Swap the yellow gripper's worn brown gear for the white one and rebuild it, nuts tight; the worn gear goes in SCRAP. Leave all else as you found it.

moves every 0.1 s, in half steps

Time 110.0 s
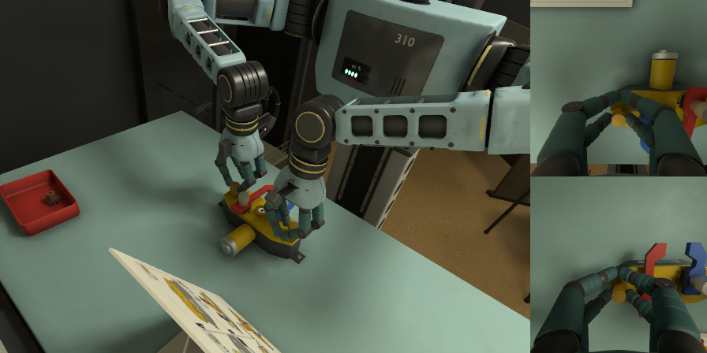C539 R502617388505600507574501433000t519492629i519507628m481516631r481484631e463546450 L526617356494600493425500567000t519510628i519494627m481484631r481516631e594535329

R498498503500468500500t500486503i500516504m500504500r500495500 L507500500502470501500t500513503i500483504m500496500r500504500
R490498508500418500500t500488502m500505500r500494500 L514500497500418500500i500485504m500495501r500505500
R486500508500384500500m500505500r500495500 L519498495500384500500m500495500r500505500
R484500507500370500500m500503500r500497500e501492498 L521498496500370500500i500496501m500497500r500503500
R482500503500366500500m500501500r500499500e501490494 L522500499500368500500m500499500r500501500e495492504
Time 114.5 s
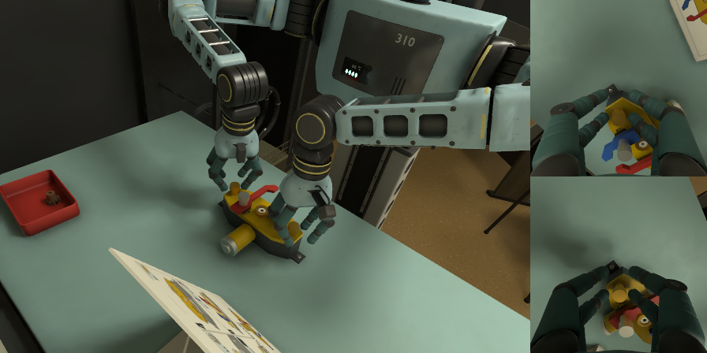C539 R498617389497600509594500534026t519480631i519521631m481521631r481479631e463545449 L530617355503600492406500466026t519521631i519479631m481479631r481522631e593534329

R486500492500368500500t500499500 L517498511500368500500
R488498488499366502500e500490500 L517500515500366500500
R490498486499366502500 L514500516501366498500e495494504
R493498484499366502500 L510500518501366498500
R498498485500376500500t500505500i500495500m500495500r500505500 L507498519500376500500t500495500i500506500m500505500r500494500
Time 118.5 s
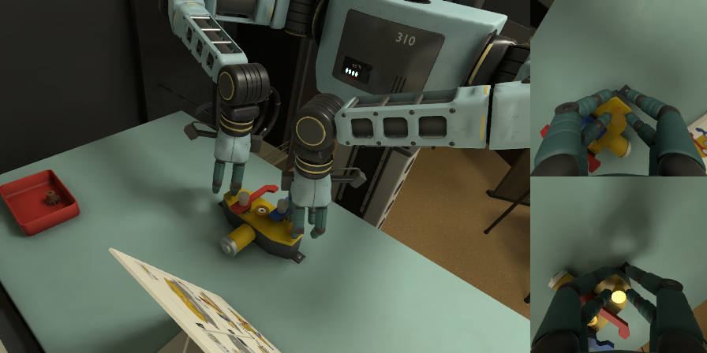C539 R495617385491600500496500600016t519484631i519517631m481517632r481483632e463544449 L533617360508600500504500400016t519516631i519484631m481483632r481517632e593533330

R502500501500496500500t500505500i500496500r500500499 L502500501500496500500t500495500i500505500m500499499r500500499
Ri500496500 Lt500499499i500502499m500505498r500495498
R503500502500504500500t500501499i500498499m500494498r500505498 L502500501500504500500t500495497i500508496m500513496r500487496
R504498509500546500500t500505497i500491496m500486496r500513496 L501498494500546500500t500491495i500515492m500521492r500480492e499498502
R505498515500594500500t500510495i500484492m500478492r500521492 L498498487500594500500t500487494i500520490m500526488r500475488
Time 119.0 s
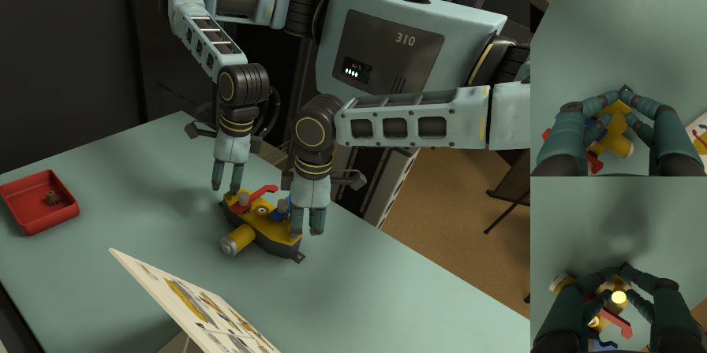C539 R495617385491600501509500600003t519491629i519509629m481516631r481484631e463544449 L533617359508600499491500400000t519508628i519495627m481484631r481515631e593533330

R509498520500630500500t500512494i500481490m500475489r500525488 L496498483500630500500t500491496i500514493
R512498519500644500500i500486493r500525488e500502500 L492498483500642500500t500496498i500508497m500521491r500479491
R516500517500646500500t500502499i500496498m500484493r500516493 L489498484499646502500t500502501i500497501m500511496r500489496e501506498
R520498513500646500500t500495502i500506502m500494498r500506498 L485498486499646502500t500507503i500492503m500505499r500495499e501504498
R521498508500646500500t500494503i500507503m500495499r500505499 L482498491499648502500e501502498
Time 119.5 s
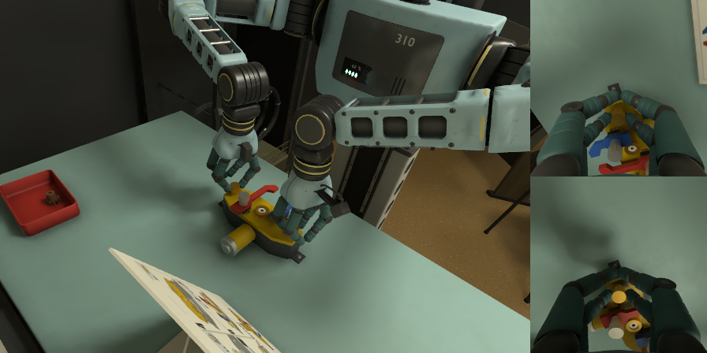C539 R497617389496600508592501540000t519491629i519507628m481517631r481484631e463544450 L531617355503600493408500460003t519511629i519492628m481483631r481516631e593534329

R524500503500648500500t500496502 L480500497499648502500t500501501i500498501m500510497r500491497e501504498
R524500499501648498500t500503499i500496499m500486495r500514495 L480500502499646502500t500493496i500510495m500519492r500482492
R521500496501642498500t500511495i500485493m500477490r500522490 L482500506499640502500t500487494i500517491m500526488r500475488
R517500496501612498500t500512494i500482491m500475488r500525488 L487498506499612502500i500515492
R512500496500578500500i500487493m500476488 L491498506500578500500t500494497i500510495r500476489
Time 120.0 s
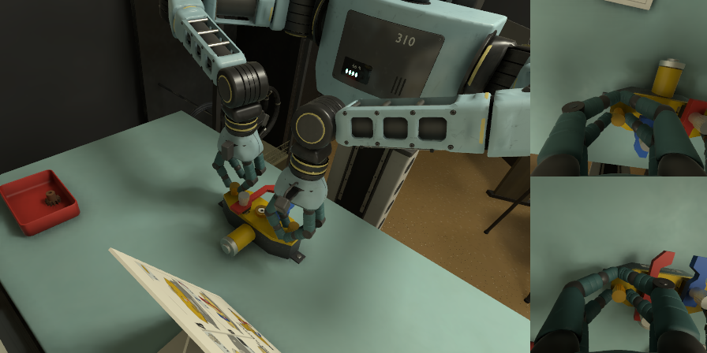C539 R502618389504600507583501444000t519494628i519505627m481516631r481485631e463546450 L526617356495600493417500556000t519507627i519496626m481484631r481515631e594536329

R508498498500546500500t500502499i500495497m500482492r500517492 L495498504500546500500t500499499i500503498m500518492r500483492
R506498499500524500500t500492502i500507502m500495498r500505498 L499498502500526500500t500508503i500491503m500505498r500496498
R503498499500512500500t500485503i500516504m500504500r500495500 Lt500514504i500482505m500496500r500505500
R502500501500504500500t500486503i500516504m500506500r500494500 Lt500513503m500495500r500506500
Rr500494500 Lm500494500r500505500
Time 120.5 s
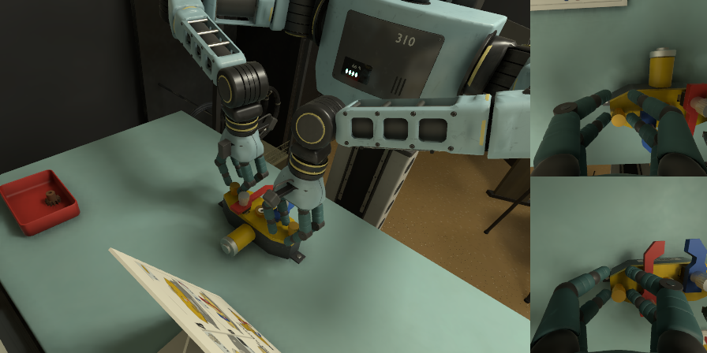C539 R502618388505600507573501431022t519480631i519518631m481520631r481480631e463546450 L526617356494600494427500568023t519521631i519481630m481481631r481520631e594536329

Rr500497500 L502500501m500497500
Rm500501500 Lr500501500
Rt500501500i500501500
Rt500501500 Lt500499500i500501500
R498498503500476500500 L506498499500476500500
R494498506500434500500i500499500r500501500 L511498497500434500500
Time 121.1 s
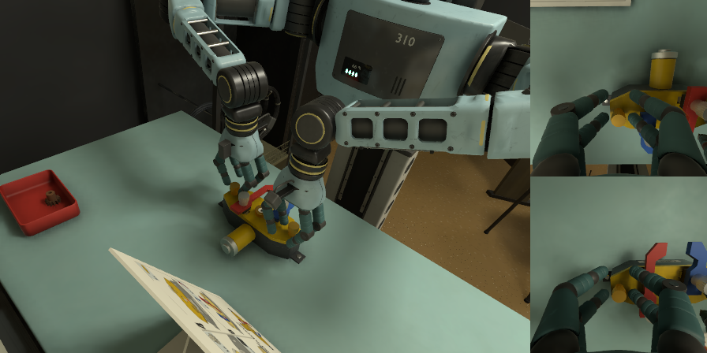C539 R502618388505600507578501438027t519479631i519522631m481521631r481478631e463546450 L526617356495600494422500562026t519521631i519479631m481479631r481522631e594536329

R489498507498396499500 L517498496500396500500e498488503
R486498508498376499500 L521500496500378500500
R483498504500372500500 L520500498500372500500
R483498501499370502500e502492497 L521498501500370500500
R483500497499370502500e501490494 L520498505498368499500e496496502
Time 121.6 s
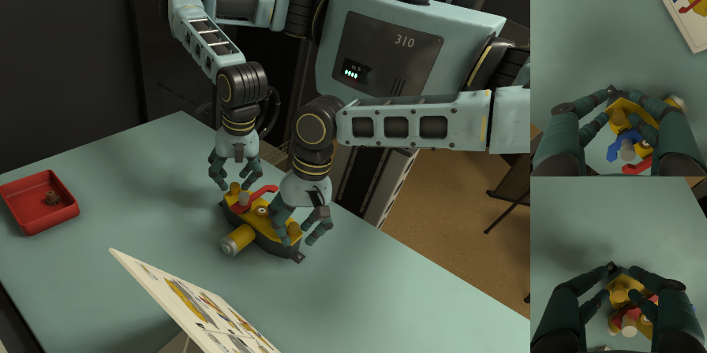C539 R498618389498600508597500525025t519479631i519521631m481521631r481479631e463546450 L530617355502600492403500475025t519521631i519479631m481479631r481522631e594535329

R485498493499368502500 L520500510500368500500e493496503
R487498490501368503500 L518498513500368500500e493492503
R488500488499368502500 L517500515501370498500e496496502
R492500486499370502500 L511500516501370498500e496496502
R494498482500370500500 L507500519501370498500
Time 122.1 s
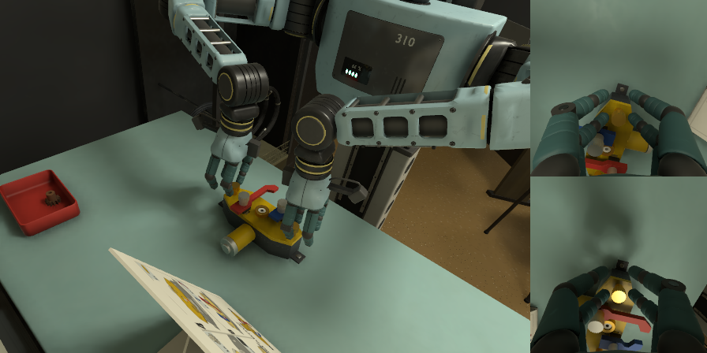C539 R495618386492600503532500595025t519479631i519521631m481521631r481479631e463544450 L533617358508600497468500405025t519521631i519479631m481479631r481522631e593533330

R498498485499394502500t500505500i500495500m500495500r500505500 L504500517500394500500t500490500i500505500m500505500r500490500
L504498509
Rt500505500i500495500m500495500r500505500 Lt500495500m500505500r500495500
R502498501500494500500t500505500i500495500m500499500r500505500 L503498502500494500500t500497500i500505500m500505500r500501500
Rt500501499i500498499m500497499r500503499 Li500505500m500501500r500501499
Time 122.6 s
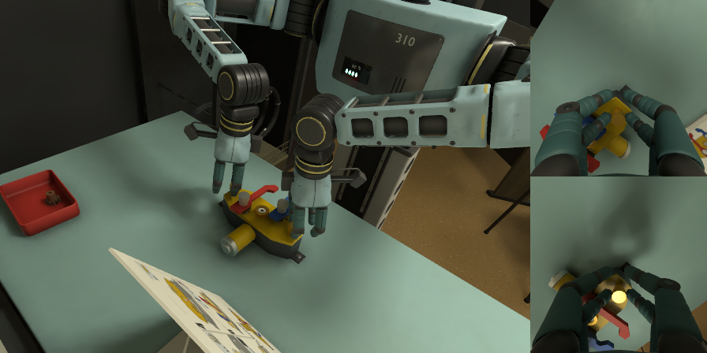C539 R495617385491600500496500600012t519486631i519514631m481518631r481483632e463544450 L534617360508600500504500400011t519512631i519485631m481483632r481518632e593533330

R502498501500496500500t500505497i500491496m500489496r500510496 L502500501500496500500t500498499i500503499m500505498r500494498
R503500507500524500500t500510495i500484492m500481492r500519491 L502500497500524500500t500494497i500508496m500512495r500485495
R504500512500572500500t500513494i500480490m500476489r500524488 L499500490500570500500t500489495i500516492m500520491r500478491
R507498519500614500500 L498498485500614500500t500487494i500519490m500524488r500474488
R511498521500636500500t500504498i500493496m500480491r500520491e500500500 L494498482500636500500i500514493
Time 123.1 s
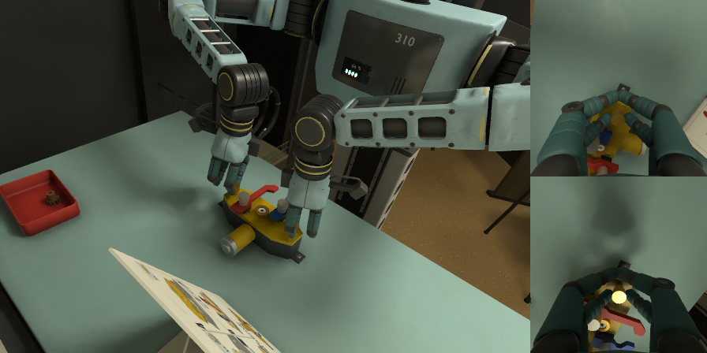C539 R495618387492600503538500592000t519493627i519504626m481516631r481485631e463545450 L533617358508600497462500408000t519506628i519494627m481484631r481515631e593534329

R516498519500644500500t500498501i500503501m500490496r500510496 L491498485500644500500t500497499i500505498m500516494r500483493e497504501
R518498516501646498500t500493503i500509504m500496499r500504499 L487498487499646502500t500504501i500494502m500506498r500494498e497502501
R521498511501646498500i500508503 L485498491499646502500t500505501i500493502m500505498r500495498e501502498
R524498508501646498500t500498501i500502501m500492498r500509497 L483498494499646502500t500504501m500505498r500494498e501506498
R524500503503646499500t500507497i500490495m500483493r500518493 L481500500499646502500t500497499i500505498m500514495r500485495e501508498
